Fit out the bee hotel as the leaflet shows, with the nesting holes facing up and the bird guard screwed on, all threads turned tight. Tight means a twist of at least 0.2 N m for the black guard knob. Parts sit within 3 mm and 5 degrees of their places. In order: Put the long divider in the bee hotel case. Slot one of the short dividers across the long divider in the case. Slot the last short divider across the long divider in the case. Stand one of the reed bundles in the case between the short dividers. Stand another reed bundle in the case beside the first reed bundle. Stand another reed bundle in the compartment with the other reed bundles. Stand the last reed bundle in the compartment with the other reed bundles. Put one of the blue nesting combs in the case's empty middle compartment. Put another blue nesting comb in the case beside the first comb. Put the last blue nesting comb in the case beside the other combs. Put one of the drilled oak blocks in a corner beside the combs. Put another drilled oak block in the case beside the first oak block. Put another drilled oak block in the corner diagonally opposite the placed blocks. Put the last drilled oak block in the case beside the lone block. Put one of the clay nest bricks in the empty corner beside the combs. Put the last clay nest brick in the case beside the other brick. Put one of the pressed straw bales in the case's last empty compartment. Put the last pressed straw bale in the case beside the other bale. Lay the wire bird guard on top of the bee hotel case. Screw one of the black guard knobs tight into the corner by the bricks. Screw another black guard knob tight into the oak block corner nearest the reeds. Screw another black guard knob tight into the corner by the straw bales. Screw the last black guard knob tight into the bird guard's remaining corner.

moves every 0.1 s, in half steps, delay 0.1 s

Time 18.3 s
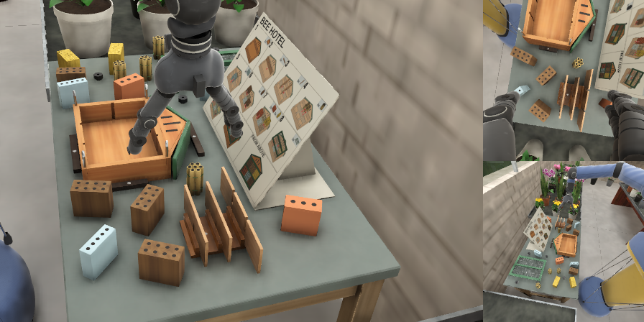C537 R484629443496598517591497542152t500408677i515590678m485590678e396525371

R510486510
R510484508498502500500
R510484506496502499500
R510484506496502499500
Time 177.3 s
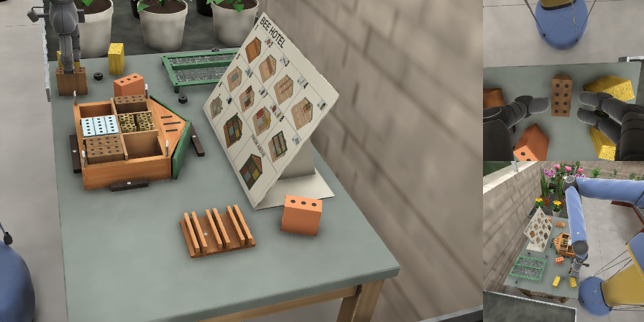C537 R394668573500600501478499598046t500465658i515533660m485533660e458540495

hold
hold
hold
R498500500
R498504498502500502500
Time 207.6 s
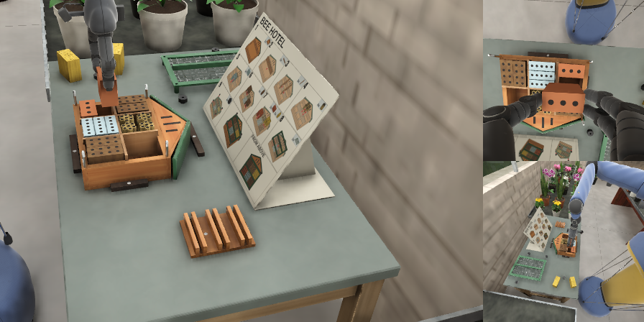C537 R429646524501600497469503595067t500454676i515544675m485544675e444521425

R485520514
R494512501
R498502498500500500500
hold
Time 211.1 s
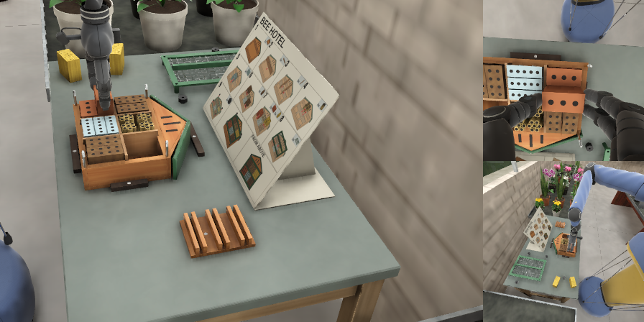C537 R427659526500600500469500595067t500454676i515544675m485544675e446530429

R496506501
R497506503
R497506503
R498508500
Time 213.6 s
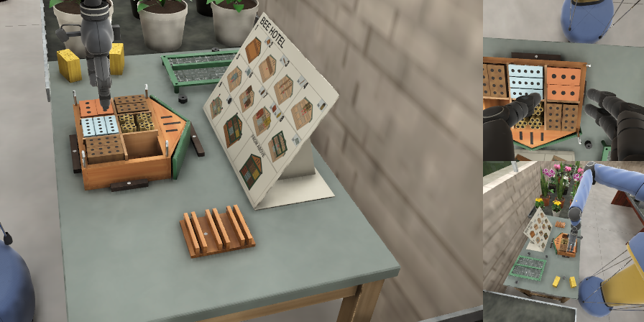C537 R427657526501600500469500595081t500448676i515551678m485550678e446528429

R494490536500492500500t500512489i500488489m500488488
R491490563500482500500t500512486i500487484m500487484
R486496589498470500500t500510491i500499500m500500501e537498596
R485502603498460498500t500507499i500497501m500497501e539500616
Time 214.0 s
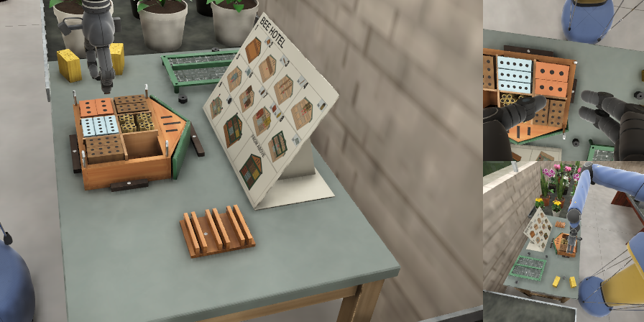C537 R425656536500600501459500591053t500461664i515536664m485536664e449528436

R487504609498450498500t500497503i500497496m500497496e534504620
R484504608500442500500t500497499i500496493m500497493e525504615
R484504606500440500500t500499496i500498494m500499494
R484506606500438498500t500502494m500500498
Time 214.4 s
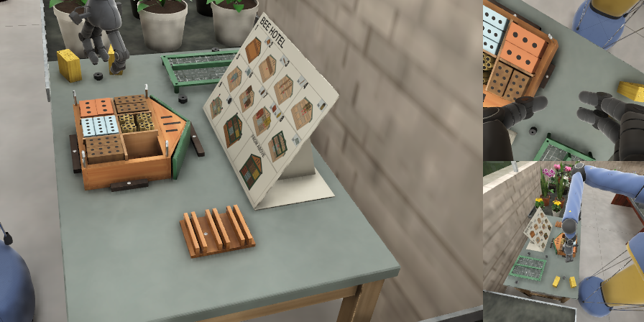C537 R423658559500600499428501569049t500462663i515534662m485534662e457528464

R485506610500438498500t500504498
R484506608502440498500t500507500i500494498m500494498e503500608
R484508608502440498500t500500501i500500499m500500499e499496607
R486508607502444498500t500499499m500501500
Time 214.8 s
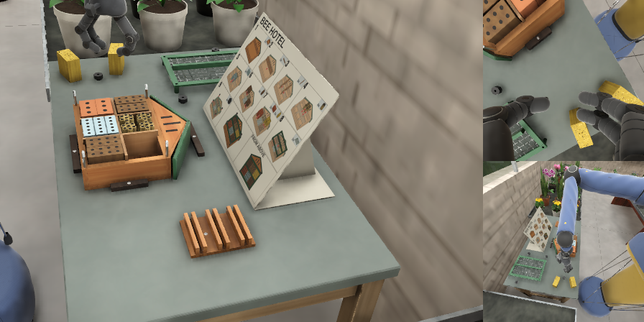C537 R420660582502600499404502529041t500468660i515531660m485531660e459529490

R486510607502452498500
R486514595502464498500
R487518583502474500500
R491522553502484500500
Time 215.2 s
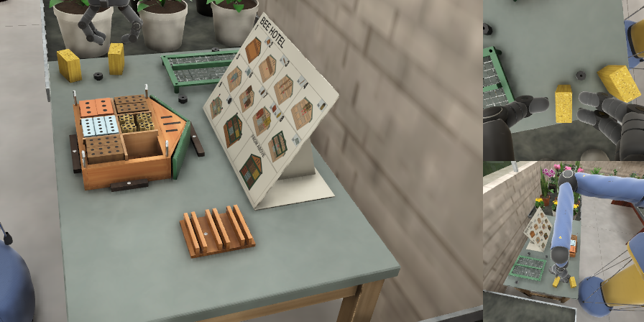C537 R417663604503600500400503497046t500465659i515533660m485533660e457530513

R495524526e492516528
R497518507
hold
hold
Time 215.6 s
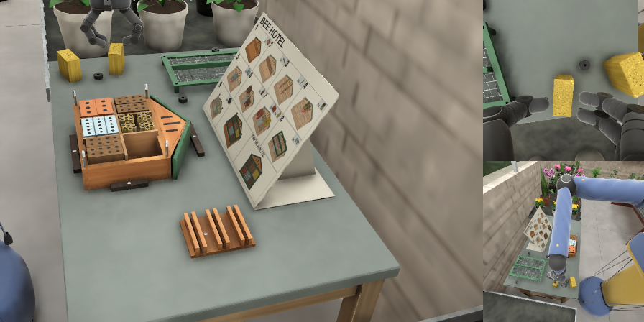C537 R416668609503600500400503492046t500465659i515533660m485533660e455533521

hold
R498506500i500499500m500498500
R498514500t500503499i500495500m500495500
R498516498
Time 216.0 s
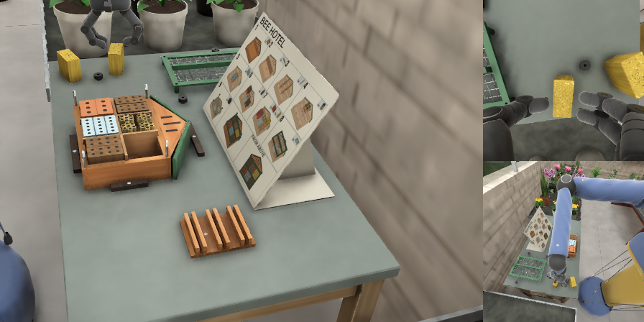C537 R416669609503600501400503492045t500465659i515533660m485533660e455533521

R498514498t500505500i500495500m500495500
R498508500t500505500i500495500m500495500
Ri500495500m500495500
R496498501t500503500i500495500m500495500
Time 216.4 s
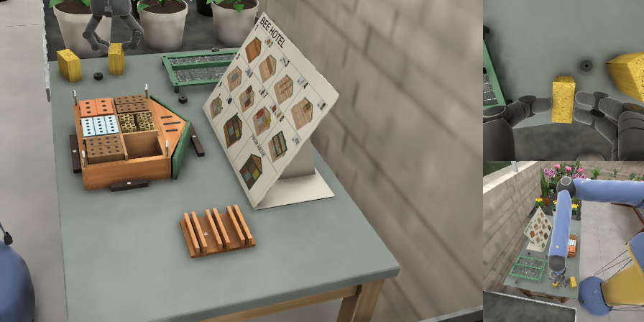C537 R416672609503600501400503492033t500471659i515527660m485526660e454536521

Rt500503500i500495500m500495500
Rt500498500i500495500m500500501
Rt500502498i500498499m500498499
Rt500509495i500495497m500494497
Rt500515492i500491495m500489494
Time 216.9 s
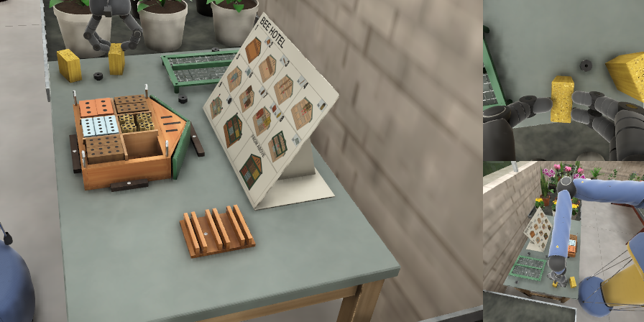C537 R416672609503600501400503492030t500471659i515522660m485523660e455536521

Rt500516492i500489495m500488495
Rt500518492i500487495m500486495
R498494500m500486494
R498476500
R498452498i500486494
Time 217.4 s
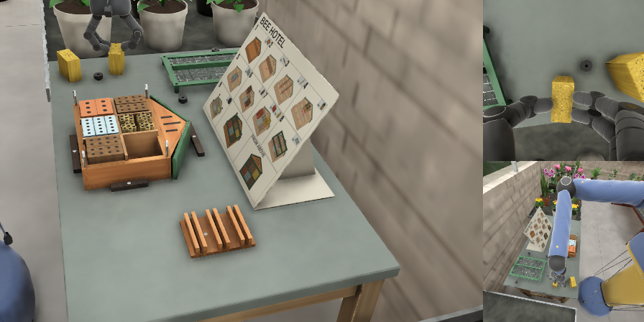C537 R416671609503600501400503492028t500472659i515523660m485523660e455536521

R500422490500504500500
R503404477500508500500
R511406455498512500500e513434446
R517420435498516502500
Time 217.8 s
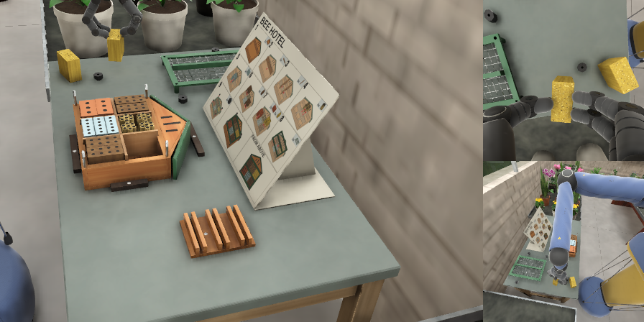C537 R417657607504600501400504495028t500472660i515523660m485523660e456527515

R523440417498520502500
R528460402498524500500
R531478397498530500500e505488389
R531490397498534502500e500494385
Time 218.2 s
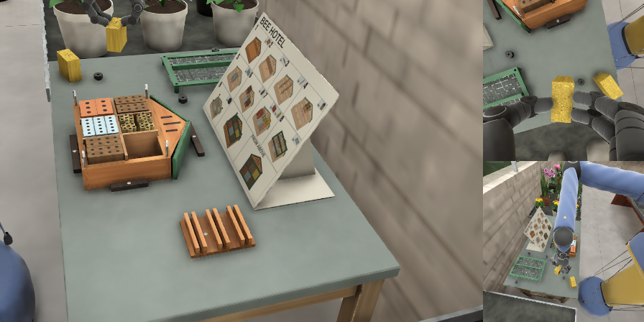C537 R423644589503600501401503510028t500472660i515523660m485523660e459517496

R529496398498538502500e494500389
R531496395498542500500e490502386
R528500394498546500500e484506381
R529498396498546500500e480506378
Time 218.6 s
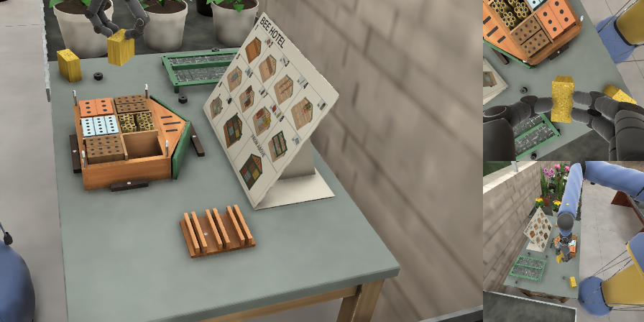C537 R430643566502600500407502537028t500472660i515523660m485523660e458516471

R531498395498546500500e474506379
R531498395498546500500e468504380
R531498395498546500500e462502381
R529498398498544500500t500518489m500487494e457506388
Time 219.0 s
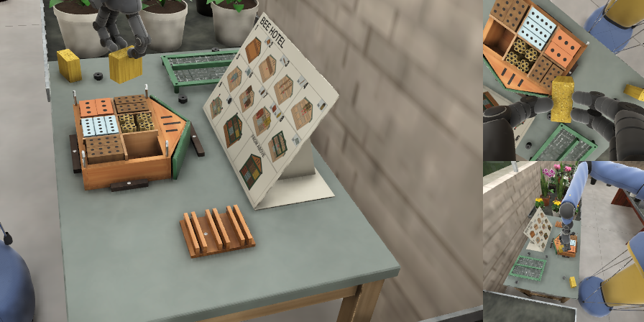C537 R438643543501600499426502567028t500472660i515523660m485523660e452517445

R531496397500540500500e449508388
R531498395500536500500e446506391
R530498395498530500500
R531498397498526498500
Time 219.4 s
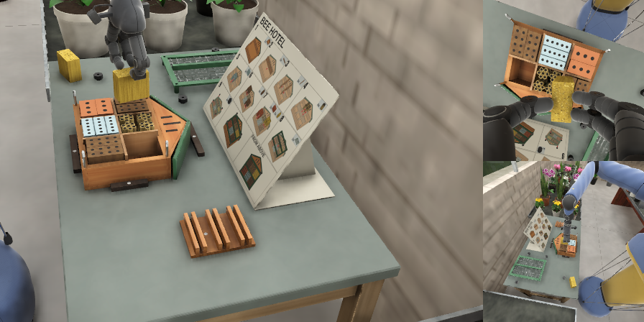C537 R445643520500600499449501586028t500472660i515523660m485523660e442518421

R529508398498522498500
R529510400500518500500
R524520413500514500500e446508432
R518528433500508498500
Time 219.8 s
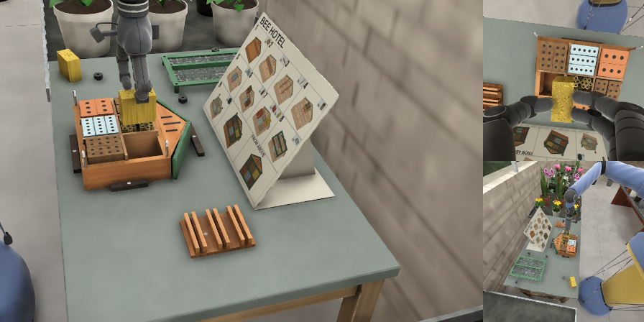C537 R453645498500600499465501594028t500472660i515523660m485523660e429520401

R512530463498504498500
R503528485
R498516498
R496504501
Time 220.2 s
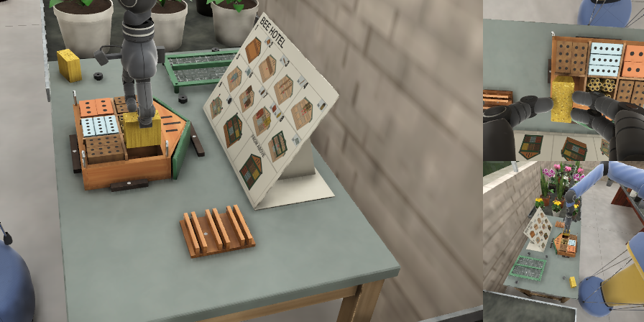C537 R456651488500600498468502595028t500472660i515523660m485523660e424522396

hold
hold
hold
R501496504500500498500
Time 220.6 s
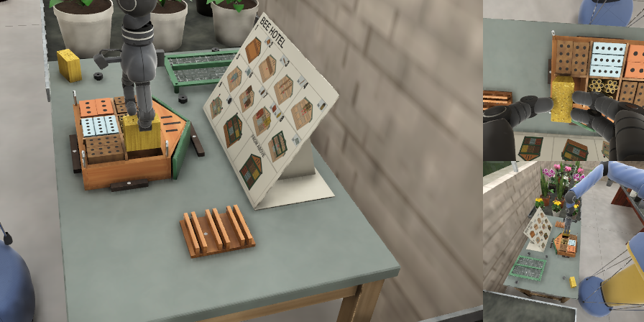C537 R456652488500600498469502595028t500472660i515523660m485523660e424522396

R501498506497500497500
R499502504
R498506502
R496508501
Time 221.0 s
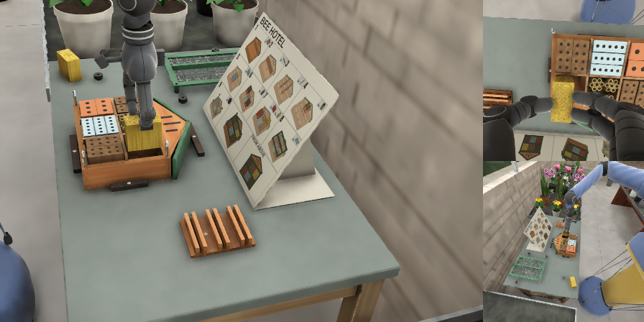C537 R456653489501600497469504595028t500472660i515523660m485523660e425523397

R496508499
R494508499
R494508501
R496508501
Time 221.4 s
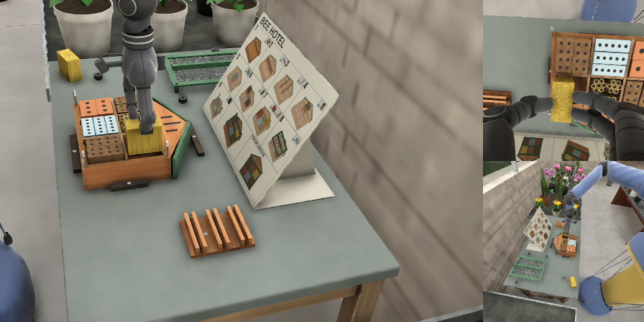C537 R456655488501600497469504595028t500472660i515523660m485523660e426523397

R498508500
R498508500
R498508500
R498508500
